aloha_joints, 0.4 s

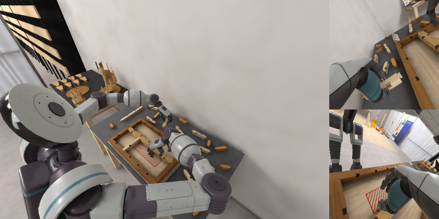R joints 101 42 -97 110 111 -60 -68, 522 -28 887, -1 1 -100, -58 81 2, 33, tips 22 31 153, 34 84 155, 9 85 155. L joints 101 40 -91 75 111 -51 -52, 833 160 895, 4 1 -100, -27 96 0, 19, tips 21 -38 153, 33 -77 155, 9 -77 154. Torso joints 480. Base. Camera 135 -567 1848, 53 57 -63, 69 -72 -6
[1.765, 0.707, -1.594, 1.308, 1.931, -0.886, -0.902, 0.16, 0.021, -0.038, 0.153, 0.033, -0.077, 0.155, 0.009, -0.077, 0.154, 1.756, 0.739, -1.695, 1.926, 1.946, -1.054, -1.194, 0.27, 0.022, 0.031, 0.153, 0.034, 0.084, 0.155, 0.009, 0.085, 0.155, 0.480, 0.000, 0.000, 0.000]

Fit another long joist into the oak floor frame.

[1.777, 0.760, -1.642, 1.577, 1.846, -0.826, -0.814, 0.03, 0.022, -0.055, 0.148, 0.032, -0.070, 0.152, 0.009, -0.069, 0.151, 1.766, 0.843, -1.688, 1.856, 2.030, -1.280, -1.534, 0.28, 0.021, 0.031, 0.154, 0.034, 0.084, 0.155, 0.009, 0.084, 0.155, 0.480, 0.000, 0.000, 0.000]
